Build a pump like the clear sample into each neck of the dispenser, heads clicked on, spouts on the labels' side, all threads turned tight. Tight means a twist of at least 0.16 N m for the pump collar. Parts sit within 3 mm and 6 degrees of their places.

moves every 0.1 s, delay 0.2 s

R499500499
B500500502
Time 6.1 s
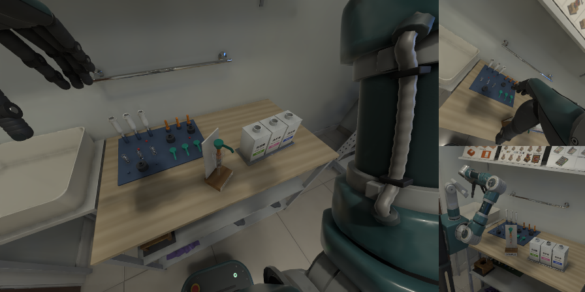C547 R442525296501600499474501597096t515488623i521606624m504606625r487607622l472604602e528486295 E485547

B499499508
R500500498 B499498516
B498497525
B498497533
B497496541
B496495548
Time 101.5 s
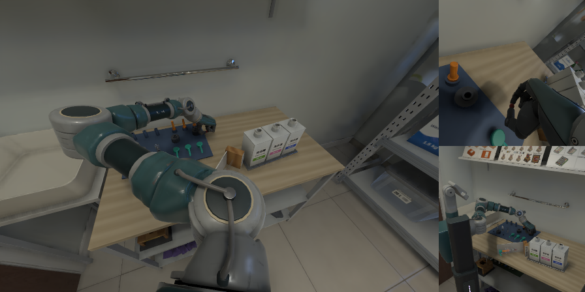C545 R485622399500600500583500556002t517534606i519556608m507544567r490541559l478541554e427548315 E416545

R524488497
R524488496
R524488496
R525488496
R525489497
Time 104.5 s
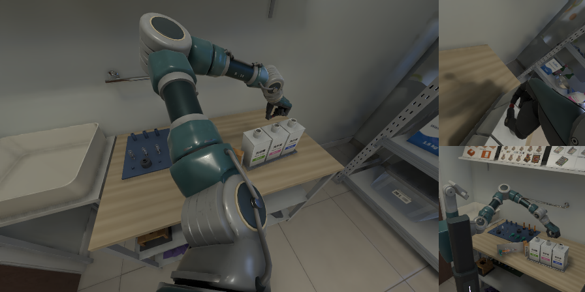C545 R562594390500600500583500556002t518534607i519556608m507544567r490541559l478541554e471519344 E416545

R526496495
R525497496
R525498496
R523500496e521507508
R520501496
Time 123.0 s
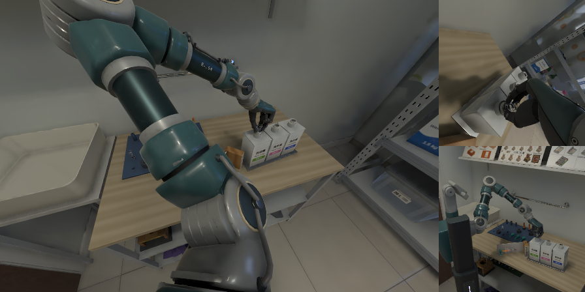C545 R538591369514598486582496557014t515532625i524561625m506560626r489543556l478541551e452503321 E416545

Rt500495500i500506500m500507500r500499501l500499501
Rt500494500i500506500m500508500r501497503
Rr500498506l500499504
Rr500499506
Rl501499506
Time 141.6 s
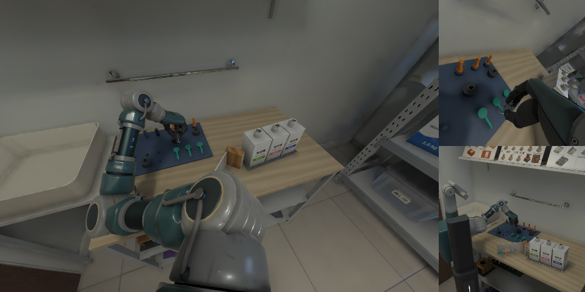C545 R458602377499600500574501568011t515533624i524559625m506560625r490543556l478541552e430599293 E416545

R567480505
R567480505
R567481505
R567482505500500500500
R568482505t500509498i499496499l500501499e530482550
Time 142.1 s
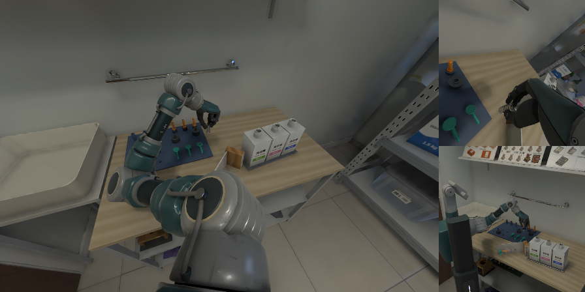C545 R492592380500600500574500568011t515533624i524559625m506560625r490543556l478541552e436593315 E416545

R568483505e535481549
R568484505e539479546
R567485505e542476543
R567485505501500500500e545475539
R568487505e548475535
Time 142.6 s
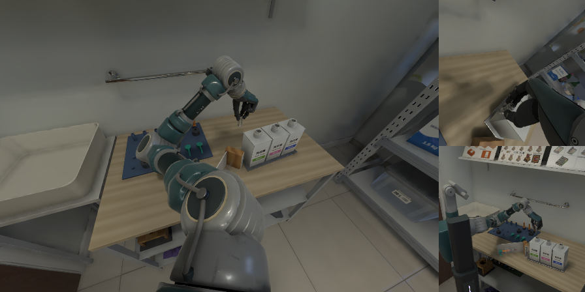C545 R527583383500600499574501567011t515533625i524560625m506560625r490543556l478542551e454581340 E416545

R569489505e551475530
R568492505
R565496504
R559501504
R547505504
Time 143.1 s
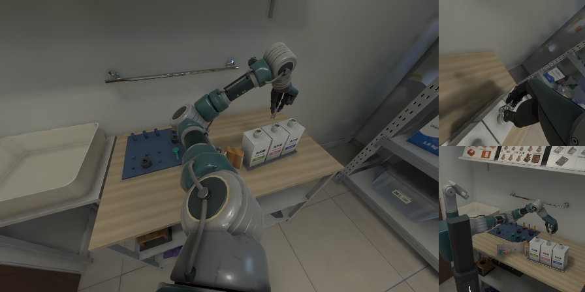C545 R566578386499600500574501567011t515533625i524560625m506560625r490543556l478542551e480568354 E416545

R533507503
R516505501
hold
hold
hold
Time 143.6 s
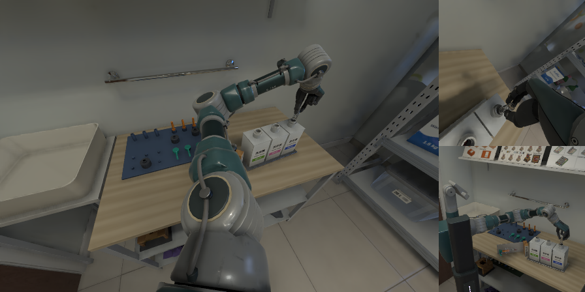C545 R581580387500600500574500567011t515533625i524560625m506560625r490543556l478542551e491563357 E416545

hold
hold
Rt499509497m501496498
R498499499
hold
hold
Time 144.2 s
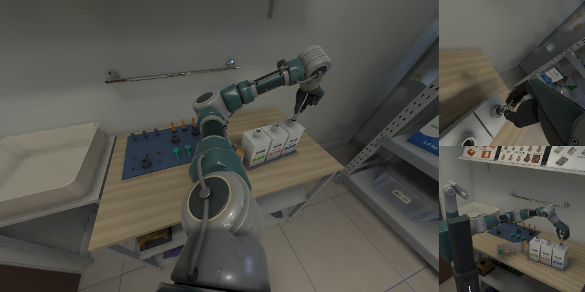C545 R581580387500600500574500567011t515534624i524560625m506560625r490543556l478542551e490563357 E416545

hold
R500504500
R500508501
R499511501
R499512499
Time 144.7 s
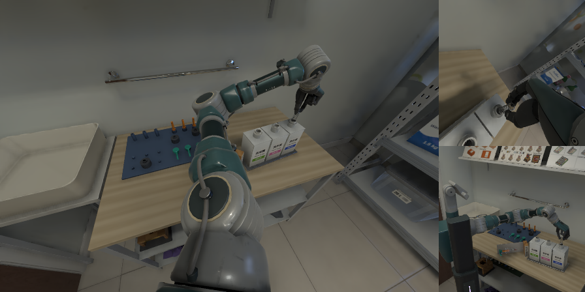C545 R581582388500600500574500567011t514534624i524559625m507560625r490543556l478542551e490563357 E416545

R499515498t501508498
R499517499
R499512500
hold
hold
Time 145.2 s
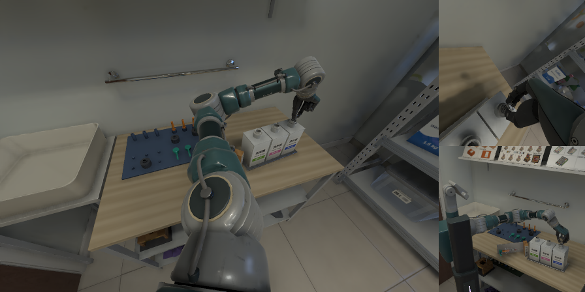C545 R580589388500600500574500567011t514533624i524559625m507560625r490543556l478542551e487564356 E416545

hold
R499499499500499500500t501505499i500498499m500498499
R500499499500498500500t500501500i500499500m500499500
Rt500499500i500501500m500501500
R500500498500499500500t500499500i500502500m500502500
R499500499500498500500t500498500i500503500m500503500
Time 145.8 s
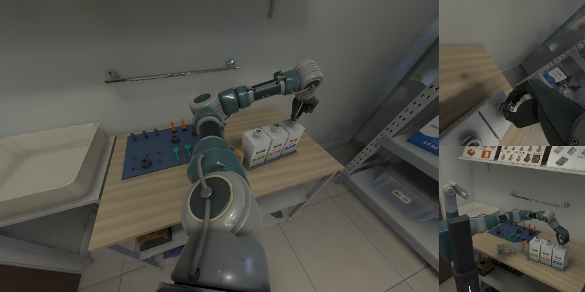C545 R581589388500600500573500568014t514532625i524560625m507561625r490543556l478542551e488564356 E416545

R498498499t500497500i500503500m500503500
R492489501501500500500t500495500i500506500m500505500r500500503l501498503
R483481504500502500500r500499503l500499503
R467486510500500500500m499502500r500498507l500499503
R453496515500497500500r500499504l501497504
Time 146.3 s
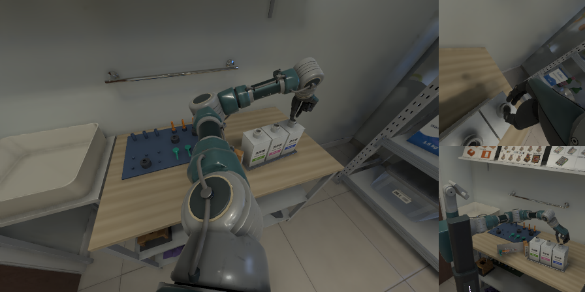C545 R577586389500600500573500569025t514527625i524566625m507567625r490542558l478541553e486564356 E416545

R444504517500495500500t501500500l501498504e463519488
R444507517500495500500r500500502
R445509517500495500500l500500502
R446510517500495501500r500500502
R446511517500495501500r500500502l500500502
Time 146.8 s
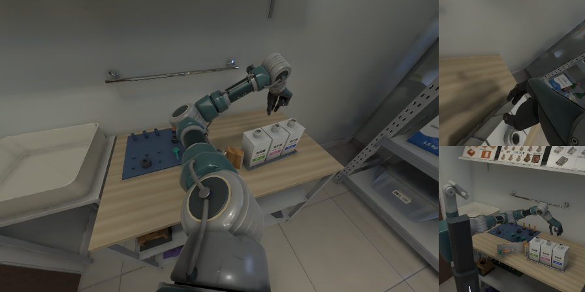C545 R548588399500600500567500575026t515526625i524567625m506567625r490541564l479539558e468572350 E416545

R447512517500495500500
R446513517500495500500
R446513517500495500500r500499501
R447514517500494500500
R448514517500494500500
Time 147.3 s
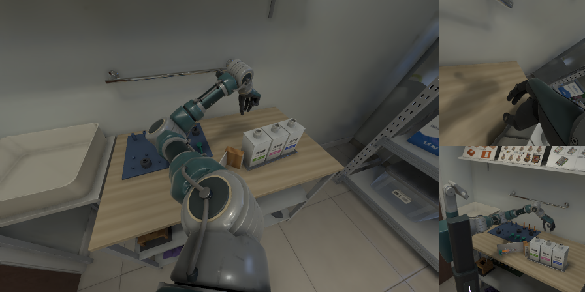C545 R520594409500600500560500580026t515526625i524567625m506567625r490540566l478539560e452578339 E416545

R448514517500495501500
R448514517501495501500
R447516516501495500500
R447516516500495500500
R448516516500495500500
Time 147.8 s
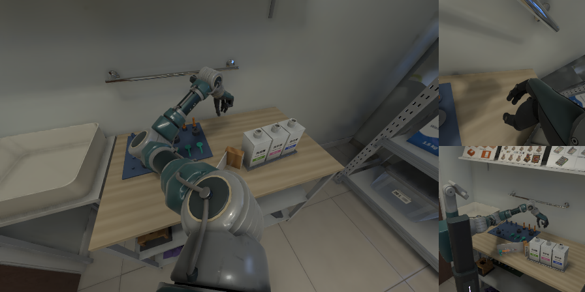C545 R495602417500600500552500585026t515526625i524567625m506567625r490540566l478539560e443582330 E416545

R449515517501495500500
R449516516501495501500
R451516515500495501500
R459514513500496500500
R470510509501497500500
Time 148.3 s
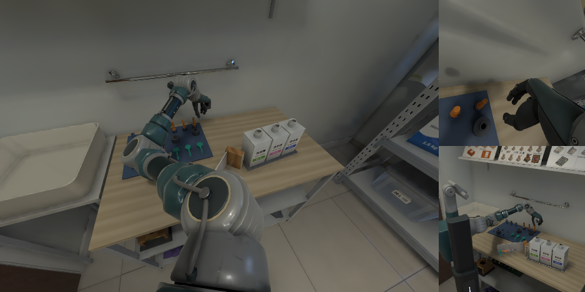C545 R468610426500600500545500589026t515526625i524567625m506567625r490540566l478539560e440584326 E416545

R485505504501498501500
hold
hold
hold
R501499499
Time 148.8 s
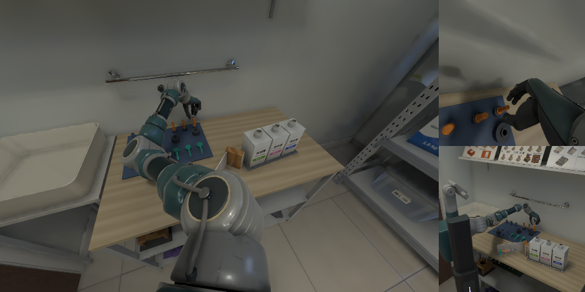C545 R460613429500600500542500591026t515526625i524567625m506567625r490540566l478539560e440584326 E416545

hold
R502499499
hold
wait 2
R503507501t500504500i500497500m500497500
R505515503t500506500i500495500m500495500
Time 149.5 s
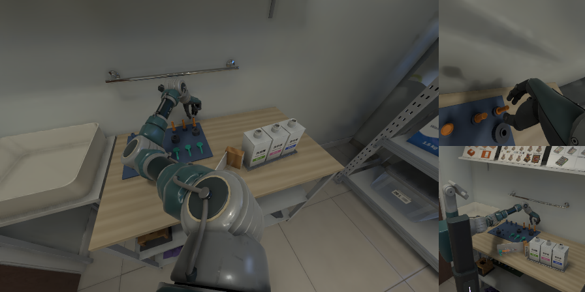C545 R460613429500600500542500591026t515526625i524567625m506567625r490540566l478539560e440584326 E416545

R505518502t500506500i500495500m500495500
R502514500t500506500i500495500m500495500
R501508498t500505500i500495500m500495500
Rt500506500i500495500m500495500
R501499499t500506500i500494500m500495500
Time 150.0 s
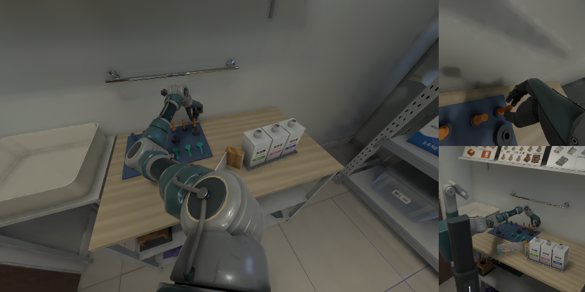C545 R461620430500600500542500591012t515534625i524561626m506560625r490540566l478539560e442587326 E416545

Rt500502500i500494500m500495500
Rt500504498i499498499m500498499
Rt501510496i499497498m500497498r500501498l500501498
Rt501516495i498496498m500496497r500500497l501500497
Rt501515495i498494498m500495497l501501497
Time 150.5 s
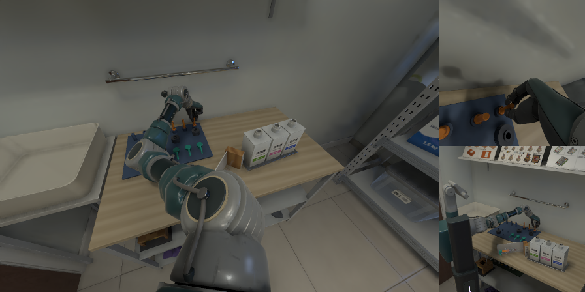C545 R461621431500600500542500591004t515537625i524557626m506556626r490540566l478539559e442587326 E416545

Rm500494497r500500497l501501497
Rt501512496i499492497r500500497
R501498499l500500498
R501492499r500500497l500500498
R501486499
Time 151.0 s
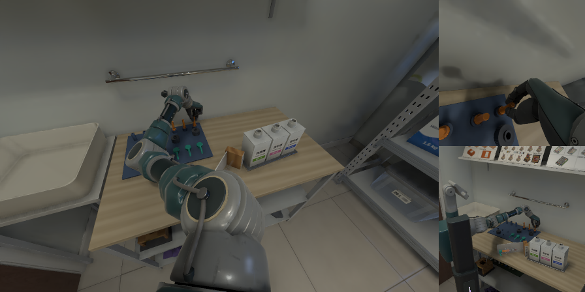C545 R461621430500600500542500591003t515539624i524557626m507556625r491540561l479540555e442587326 E416545

R501484499r499501497l500501498
R503486497
R511484491500497500500
R521481483500494500500r500501499l500501499
R531476475500491500500
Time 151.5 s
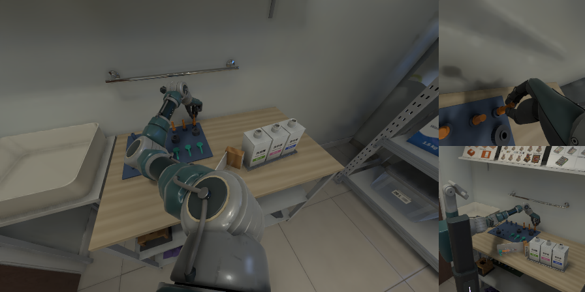C545 R462615430500600500541500591003t515539624i524557625m507556625r490541558l479541552e441585326 E416545

R537472470500489500500
R540470469500488500500r500501499l500500499
R539470469499488500500
R539470469499489500500
R540471469499489500500
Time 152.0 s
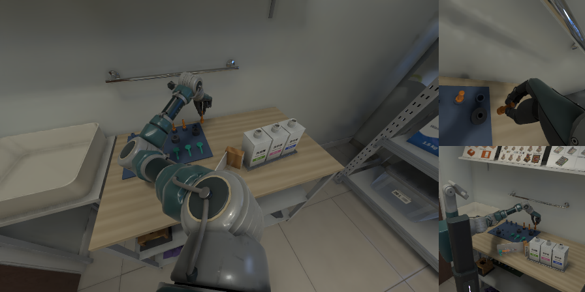C545 R481600415500600501523499597003t515539624i524557625m507556625r490542556l478542551e439583325 E416545

R541471468499488500500
R541472468499488501500
R541472467500488501500
R542472467500488500500e516467524
R542473467500488500500e515452523
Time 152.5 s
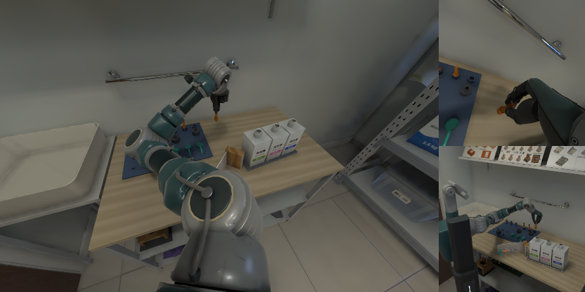C545 R499587400500600500504500600003t515539624i524557625m507556625r490542556l478542551e445576334 E416545

R542475467499488501500e519446523
R543478466499488500500
R544481466499489500500e531451519
R544485466500489500500e534446516
R542491465500489501500e538453514
